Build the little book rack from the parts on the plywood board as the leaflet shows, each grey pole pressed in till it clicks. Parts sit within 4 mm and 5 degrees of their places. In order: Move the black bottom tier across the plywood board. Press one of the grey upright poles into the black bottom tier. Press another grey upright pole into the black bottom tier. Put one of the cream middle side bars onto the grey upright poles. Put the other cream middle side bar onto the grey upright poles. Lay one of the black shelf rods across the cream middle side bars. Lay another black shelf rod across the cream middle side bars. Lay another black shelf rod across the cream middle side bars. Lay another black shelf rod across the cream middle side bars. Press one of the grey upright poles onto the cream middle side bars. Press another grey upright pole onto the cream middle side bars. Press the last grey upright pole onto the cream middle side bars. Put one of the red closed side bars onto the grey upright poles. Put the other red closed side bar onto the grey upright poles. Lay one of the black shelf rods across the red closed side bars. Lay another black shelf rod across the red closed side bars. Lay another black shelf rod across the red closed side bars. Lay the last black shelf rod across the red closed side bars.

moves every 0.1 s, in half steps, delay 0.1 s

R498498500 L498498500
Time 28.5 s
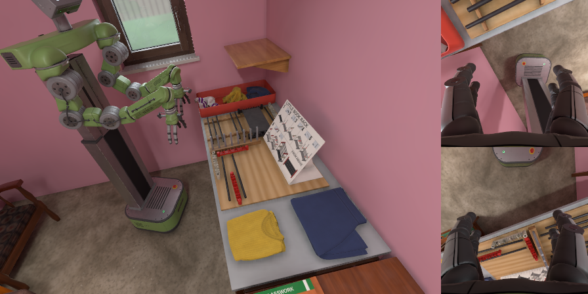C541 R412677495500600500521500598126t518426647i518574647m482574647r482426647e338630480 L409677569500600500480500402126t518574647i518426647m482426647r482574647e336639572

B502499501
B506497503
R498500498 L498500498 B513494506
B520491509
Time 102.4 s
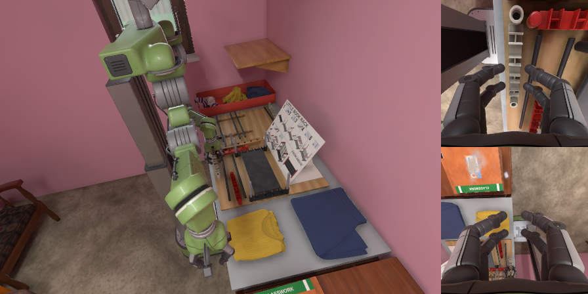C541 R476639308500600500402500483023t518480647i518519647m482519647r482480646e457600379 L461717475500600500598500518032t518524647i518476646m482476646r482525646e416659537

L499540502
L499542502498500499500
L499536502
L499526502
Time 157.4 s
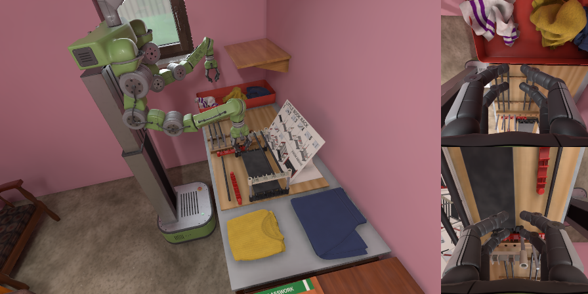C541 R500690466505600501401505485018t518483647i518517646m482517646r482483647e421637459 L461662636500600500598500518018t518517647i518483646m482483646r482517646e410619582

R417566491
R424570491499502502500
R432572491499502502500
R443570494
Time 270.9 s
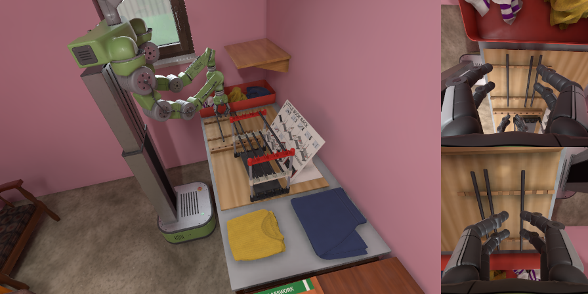C541 R475692556500600499402500482018t519483647i518517647m482517646r482483647e429639495 L465673614501600501598498519074t518545647i518455647m482455646r482545646e404633569

R462586545
R470582533
R479574523
R488560511
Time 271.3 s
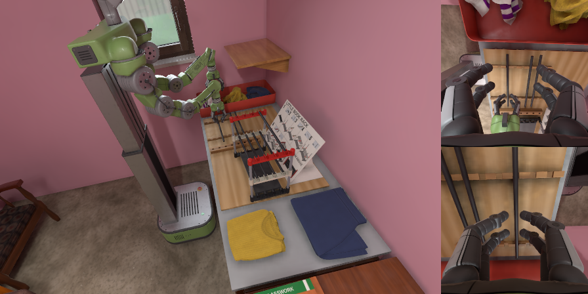C541 R467710565500600499402500482018t519483647i518517647m482517646r482483647e427641500 L464673614501600501598498519074t518545647i518455647m482455646r482545646e404633569

R495544505
R498524499
hold
hold
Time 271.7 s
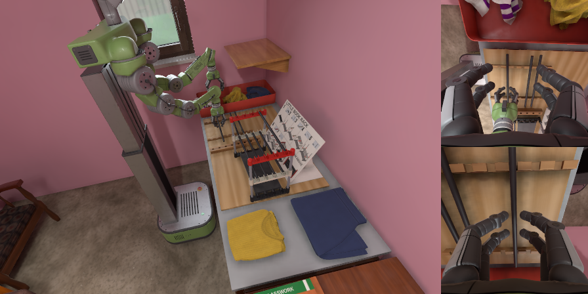C541 R466718567500600499402500482018t519483647i518517647m482517646r482483647e427642501 L465673614501600501598498519074t518545647i518455647m482455646r482545646e404633569

hold
R501518496502500501500
R501538496
R499544496
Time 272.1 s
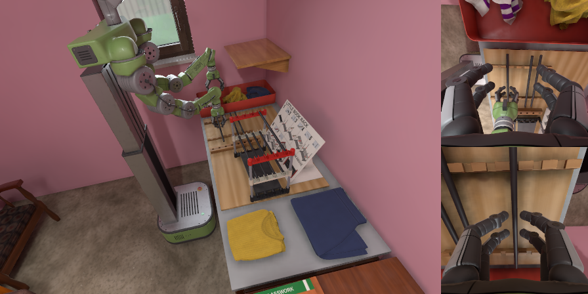C541 R466721566500600500402500482018t519483647i518517647m482517646r482483647e427642501 L464673614502600501598498519074t518545647i518455647m482455646r482545646e404633569

R500534500
R498520499
hold
hold
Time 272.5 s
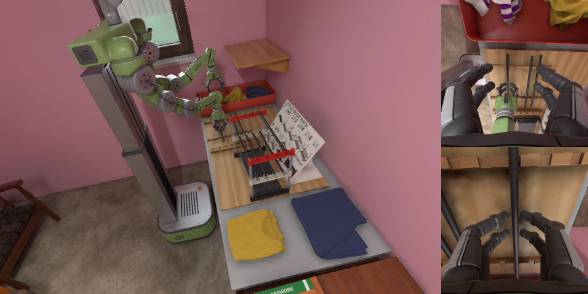C541 R467727567500600500402500482018t519483647i518517647m482517646r482483647e429641503 L465673614501600501598498519074t518545647i518455647m482455646r482545646e404633569

hold
R499498496t500503500i500497500m500498500r500503500
Rt500505500i500495500m500495500r500505500
R499498496t500505500i500495500r500505500
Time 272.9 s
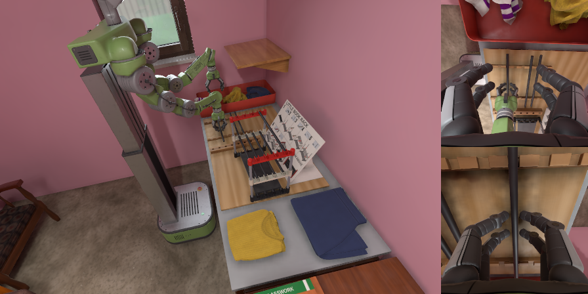C541 R467727566500600500402500482015t519485647i518516647m482516646r482484647e428641503 L464673614502600501598498519074t518545647i518455647m482455646r482545646e404633569

R499498496t500505500i500495500m500495500r500505500
R500498494t500503500i500499500m500500499r500505500
Rt500501499i500498499m500499499r500501499
Rt500506497i500490496m500491496r500508496
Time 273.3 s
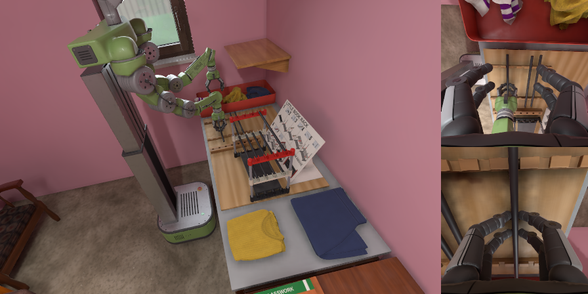C541 R467727566500600500402500482009t519488647i518514647m482514647r482488647e428641502 L464673614501600501598498519074t518545647i518455647m482455646r482545646e404633569

R499494496t500511495i500482492m500482493r500515493
R501474496t500514494i500478490m500478491r500519491
R501452498m500480491r500519491
R502426499i500480491
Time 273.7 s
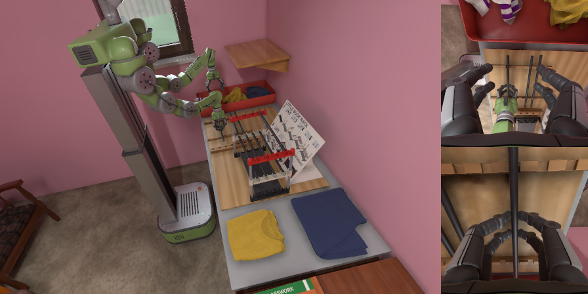C541 R467724565500600500402500482006t519490646i518512646m482511646r482489646e428642501 L465673614501600501598498519074t518545647i518455647m482455646r482545646e404633569

R504406495m500482492
R507394490
R513392485498500499500
R518392480499500498500
